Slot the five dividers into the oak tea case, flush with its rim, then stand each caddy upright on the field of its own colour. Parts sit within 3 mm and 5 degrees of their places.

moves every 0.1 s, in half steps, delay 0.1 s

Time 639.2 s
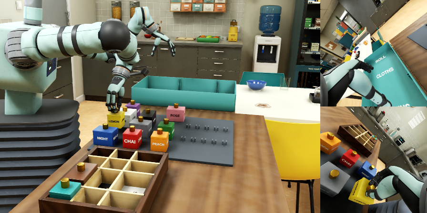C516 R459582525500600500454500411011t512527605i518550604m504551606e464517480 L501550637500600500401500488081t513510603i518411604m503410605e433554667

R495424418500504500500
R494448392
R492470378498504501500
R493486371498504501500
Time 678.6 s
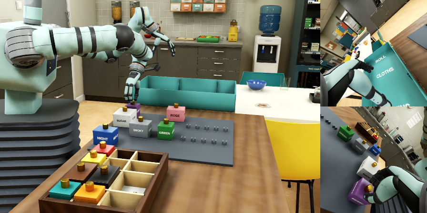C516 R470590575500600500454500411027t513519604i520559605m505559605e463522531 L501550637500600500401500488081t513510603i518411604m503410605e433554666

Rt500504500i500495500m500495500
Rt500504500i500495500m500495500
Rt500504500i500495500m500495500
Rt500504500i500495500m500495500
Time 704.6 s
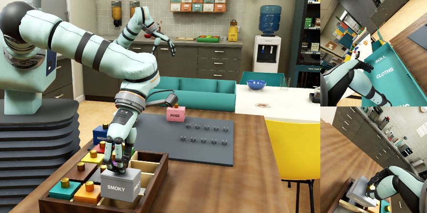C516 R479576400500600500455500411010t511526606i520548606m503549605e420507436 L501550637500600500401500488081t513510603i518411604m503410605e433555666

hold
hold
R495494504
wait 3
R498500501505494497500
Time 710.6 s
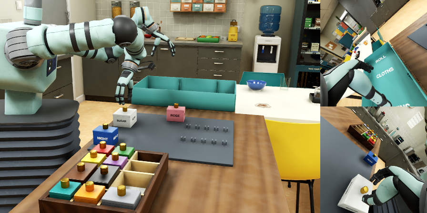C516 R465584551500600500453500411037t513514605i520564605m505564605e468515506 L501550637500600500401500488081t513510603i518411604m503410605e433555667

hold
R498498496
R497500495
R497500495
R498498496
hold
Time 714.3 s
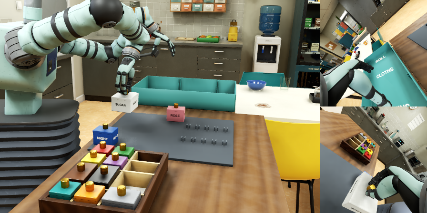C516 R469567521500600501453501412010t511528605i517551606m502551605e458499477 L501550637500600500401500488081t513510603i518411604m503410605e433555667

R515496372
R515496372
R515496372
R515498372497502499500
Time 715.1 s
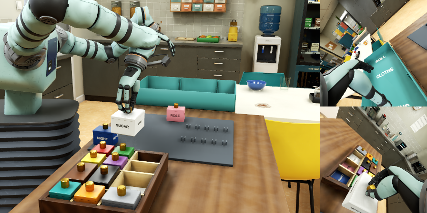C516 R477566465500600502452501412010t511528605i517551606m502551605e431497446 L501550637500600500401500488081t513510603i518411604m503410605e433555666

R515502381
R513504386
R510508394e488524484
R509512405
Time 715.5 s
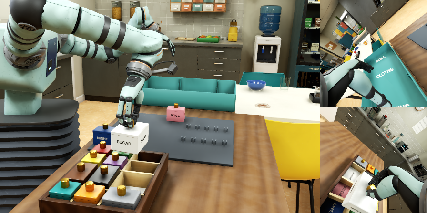C516 R481568439500600502452502412010t511528605i517551606m502551605e424501440 L501550637500600500401500488081t513510603i518411604m503410605e433555666

R507516424
R506518446
R504516465
R501514479497500499500
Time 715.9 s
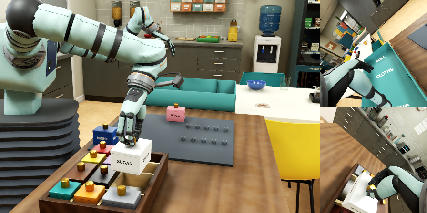C516 R483572422500600502452501412010t511528605i517551606m502551605e423504438 L501550636500600500401500488081t513510603i518411604m503410605e433555666

R498512492
R496508497
R497504499
R498502501
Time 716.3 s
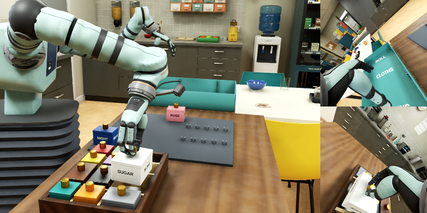C516 R483576419500600501452501412010t511528605i517551606m502551605e424506438 L501550637500600500401500488081t513510603i518411604m503410605e433555666

hold
R496496502
hold
hold
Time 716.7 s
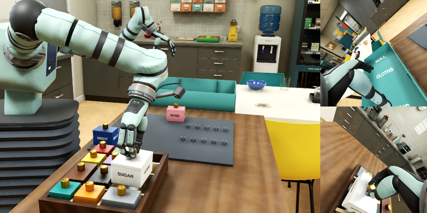C516 R483577419500600500452501412010t511528605i517551606m502551605e424506438 L501550637500600500401500488081t513510603i518411604m503410605e433555666

hold
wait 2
R498494505
hold
R497494504
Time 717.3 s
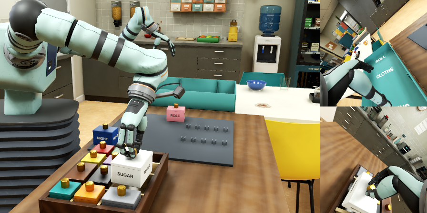C516 R483577419500600500452501412010t511528605i517551606m502551605e424506438 L501550637500600500401500488081t513510603i518411604m503410605e433555666

hold
hold
R496494500496492497500
R496496500496486495500
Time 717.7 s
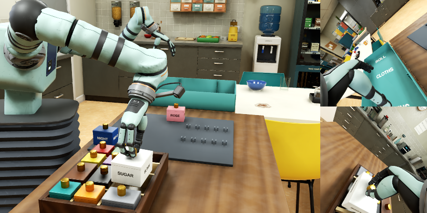C516 R483576419500600500452501412010t511528605i517551606m502551605e424506438 L501550637500600500401500488081t513510603i518411604m503410605e433555666

R496496502496490497500
hold
hold
hold
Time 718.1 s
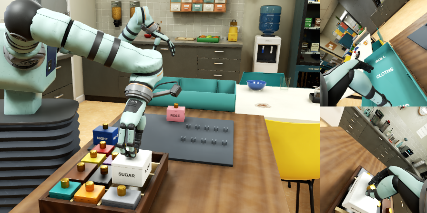C516 R483576419502600498458499409010t511528605i517551606m502551605e422506437 L501550637500600500401500488081t513510603i518411604m503410605e433555666

hold
hold
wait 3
R496500502
R496504500501500497500
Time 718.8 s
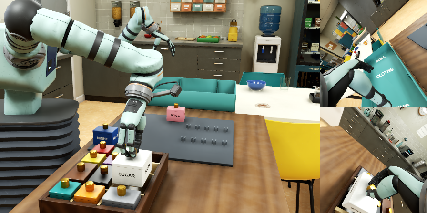C516 R483577419502600498458499409010t511528605i517551606m502551605e422506437 L501550637500600500401500488081t513510603i518411604m503410605e433555666

R496506500
R496506502
R497506504
R497504504
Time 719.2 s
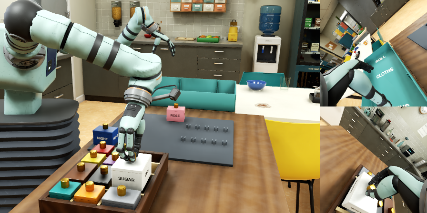C516 R483579419503600499458500409010t511528605i517551606m502551605e422507437 L501550637500600500401500488081t513510603i518411604m503410605e433555666

R498504501
R498506501
R496506502
R496506502
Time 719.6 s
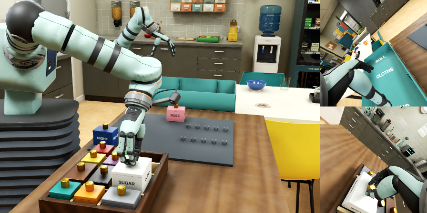C516 R483581419503600498458500409010t511528605i517551606m502551605e423507437 L501550637500600500401500488081t513510603i518411604m503410605e433555666

R496506502
R499504503
R499504503
R496506502
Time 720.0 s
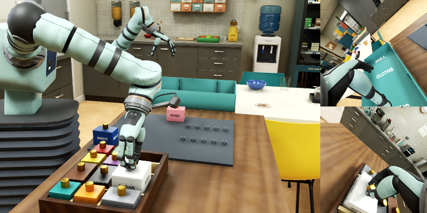C516 R483584419503600499458500409010t511528605i517551606m502551605e424508437 L501550637500600500401500488081t513510603i518411604m503410605e433555666

R496506502
R497506504
R497506504
R496506502
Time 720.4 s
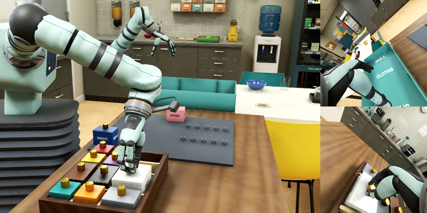C516 R483586419503600498458500409010t511528605i517551606m502551605e424508437 L501550637500600500401500488081t513510603i518411604m503410605e433555666

R498504501
R498504501
R496506502
R496506502
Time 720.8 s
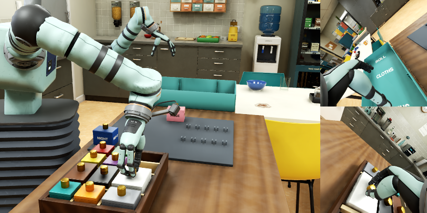C516 R483589418503600499458500409010t511528605i517551606m502551605e425509438 L501550637500600500401500488081t513510603i518411604m503410605e433555666

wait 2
Rt502509498i500495499m501495498
Rt501504499i500498499m500498499
R499494503t500499500i500501500m500501500
R499488503
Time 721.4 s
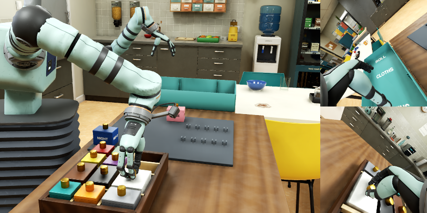C516 R483590418503600499458500409011t512528605i518551606m502551605e426510438 L501550637500600500401500488081t513510603i518411604m503410605e433555666

R497468504t500498500i499502500m500502500
R498450510498498501500t500498500i499502500m500502500
R507456548500488500500t500494500i500505500m500505500
R517474589500480500500t500490499i501509499m501511500
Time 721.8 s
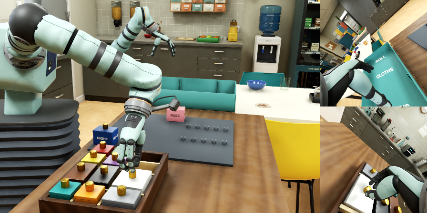C516 R483584419503600498459500409015t512526605i517554606m502554605e424508437 L501550637500600500401500488081t513510603i518411604m503410605e433555666

R523484611500478500500t501490499i502510499m502511500
R525490616501476502500m503506500e545484530
R524492617501474502500i502503500
R524492617501474502500
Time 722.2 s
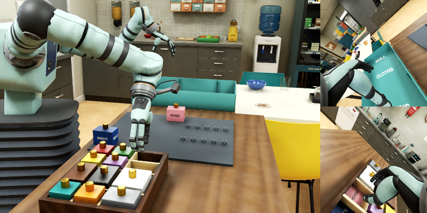C516 R488580441503600499475499403035t512516604i518564605m504565605e429505441 L501550637500600500401500488081t513510603i518411604m503410605e433555666

R525494619503474501500
R523496620503474501500
R524496621500474500500
R525496621500474500500
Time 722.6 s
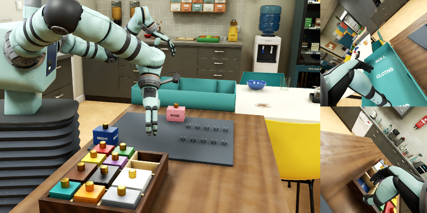C516 R494580468502600499495499400037t513515604i520564605m505564605e441503451 L501550637500600500401500488081t513510603i518411604m503410605e433555666

R526496622503474501500
R524496623503474501500
R523496620503474501500
R524498617501474502500
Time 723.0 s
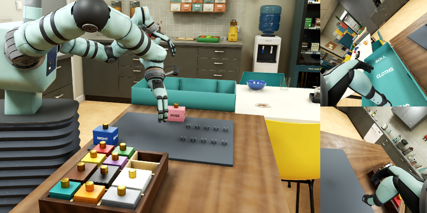C516 R500580495502600500515499401037t513515604i520564605m505564605e454502467 L501550637500600500401500488081t513510603i518411604m503410605e433555666

R525498614500474500500
R522498613502474499500
R523498611502474499500
R523500606502476499500
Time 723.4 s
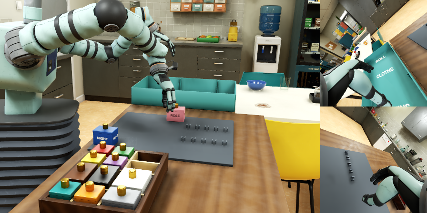C516 R505580521501600500534499406037t513515604i520564605m505564605e462503486 L501550637500600500401500488081t513510603i518411604m503410605e433555666

R521500603502476499500
R521500601500476500500
R522502594500478500500
R519502584502482499500
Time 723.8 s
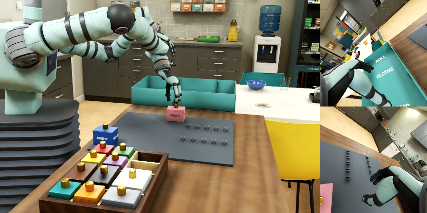C516 R510580545500600499551500414037t513515604i520564605m505564605e465506505 L501550637500600500401500488081t513510603i518411604m503410605e433555666

R513502567502484499500
R510502550502488499500
R509502533501492497500
R506502522501494497500
